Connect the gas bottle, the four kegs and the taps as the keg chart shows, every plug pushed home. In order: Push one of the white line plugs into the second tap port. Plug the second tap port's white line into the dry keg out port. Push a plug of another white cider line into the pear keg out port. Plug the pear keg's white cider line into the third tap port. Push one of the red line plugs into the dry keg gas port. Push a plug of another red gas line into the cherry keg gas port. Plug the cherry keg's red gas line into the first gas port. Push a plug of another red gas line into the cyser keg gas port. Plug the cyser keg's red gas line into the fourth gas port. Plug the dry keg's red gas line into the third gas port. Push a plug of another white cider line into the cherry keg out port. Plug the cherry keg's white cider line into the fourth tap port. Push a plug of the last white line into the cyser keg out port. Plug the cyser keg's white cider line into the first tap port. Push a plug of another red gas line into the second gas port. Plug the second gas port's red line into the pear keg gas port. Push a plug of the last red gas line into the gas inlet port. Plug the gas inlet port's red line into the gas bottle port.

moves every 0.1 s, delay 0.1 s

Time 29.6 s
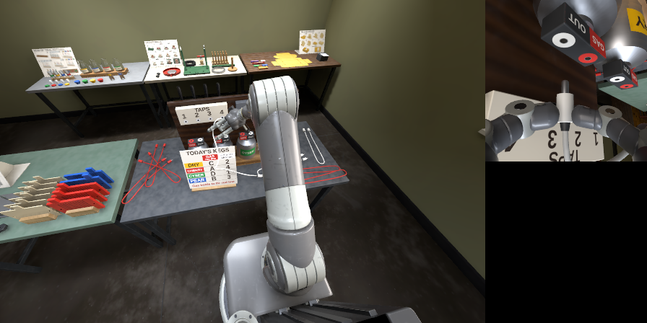C551 R471650441436567539449501414011t500481658i530595677m500515659r470596676e516550332

R482479492519485494500
R481483493520485494500
R481486494520485494500
R481488495520486494500
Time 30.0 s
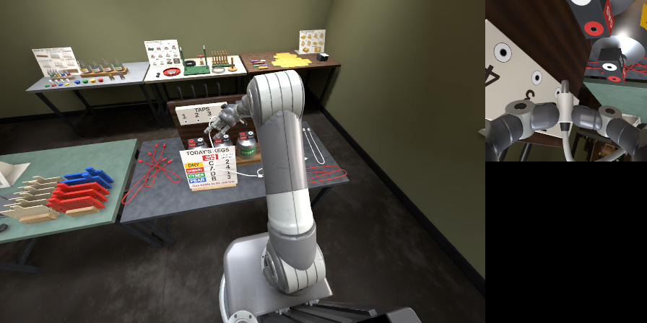C551 R462640438433561542474534410011t500481658i530595677m500515659r470596676e515544325

R482489496520486494500
R482490496520487493500
R483491498520487492500
R483493497520487492500
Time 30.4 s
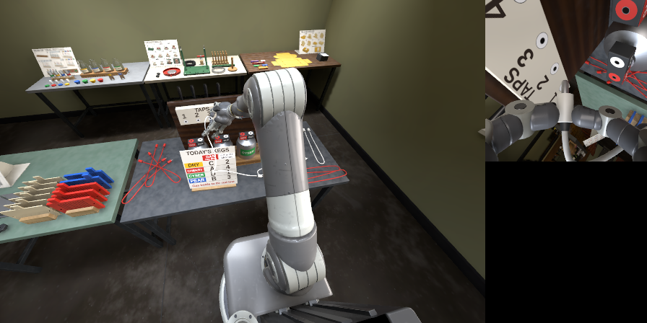C551 R455635436430555545495559420011t500481658i530595677m500515659r470596676e514543323

R484496498520488491500
R485499498520488490500
R486501498520488490500
R488505498520489490500
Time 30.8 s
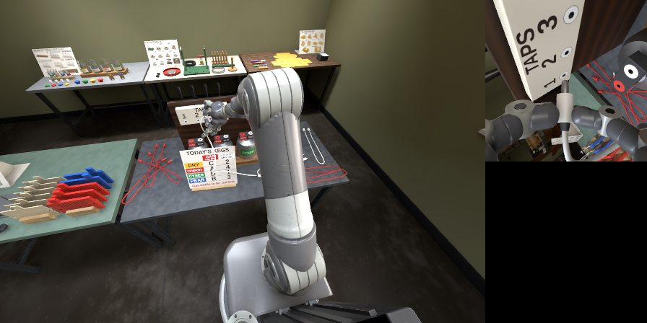C551 R447633436429551548519580442011t500481658i530595677m500515659r470596676e512543322

R490508499520489490500
R490514500520489489500
R490519501519489489500
R490521503517490490500
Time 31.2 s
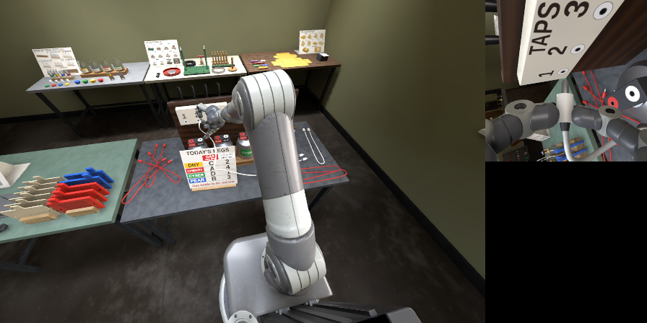C551 R442638435429548551543587478011t500481658i530595677m500515660r470596676e507546324

R490522506514491491500
R491522508511493492500
R491521510509495494500
R492517509506497497500
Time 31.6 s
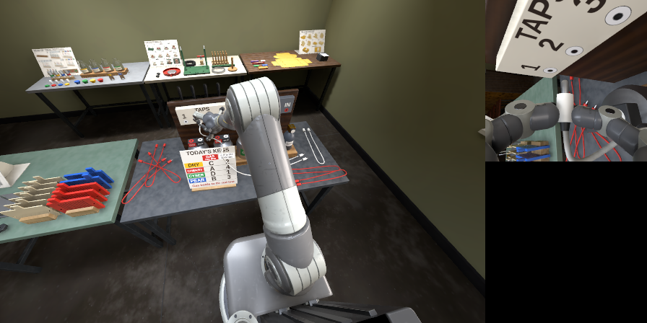C551 R438647438429548551555584499011t500481658i530595677m500515660r470596676e503551328

R493514508503499499500
R495510506
R496507504500500500500
R498504502
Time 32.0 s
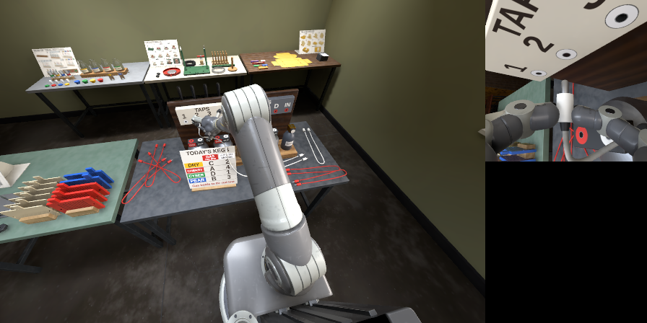C551 R435654442429547552558582505011t500481658i530595677m500515660r470596676e500557333

hold
hold
hold
R498500507501499499500
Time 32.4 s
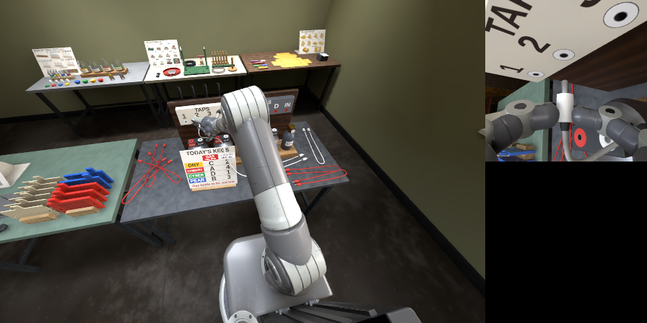C551 R434654442429547552558582505011t500481658i530595677m500515660r470596676e500557333

R496500513
R496500515
R497499514
R499499510
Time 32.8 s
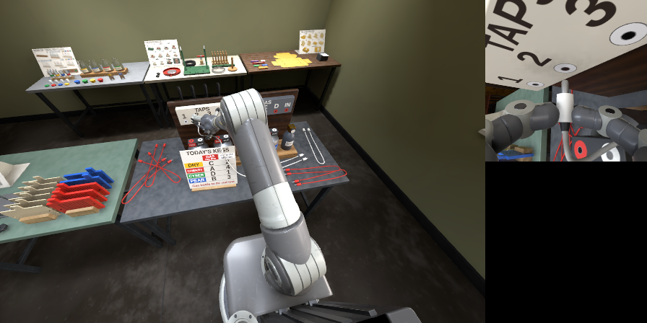C551 R433654448429547551558581507011t500481658i530595677m500515660r470596676e499561336

R499500507
R499500506
R499500506
R499500506
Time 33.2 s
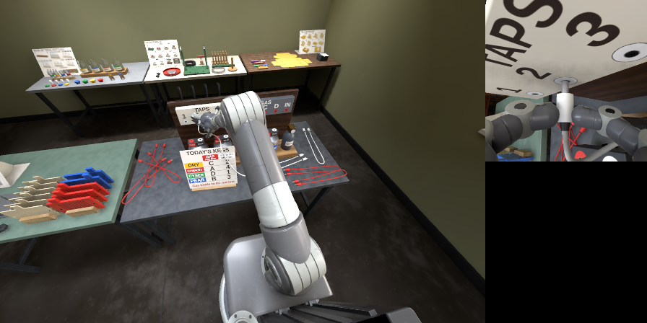C551 R432654450429547551558581507011t500481658i530595677m500515660r470596676e499562337

R499500505
R499500506
R499500507
R499500505
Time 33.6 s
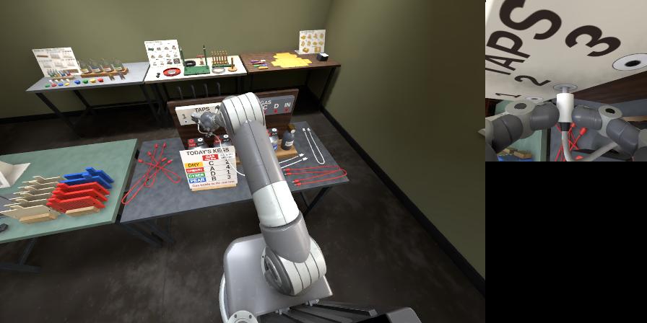C551 R432654452429547552558581507011t500481658i530595677m500515659r470596676e498564338

hold
hold
R499500505
R499500507
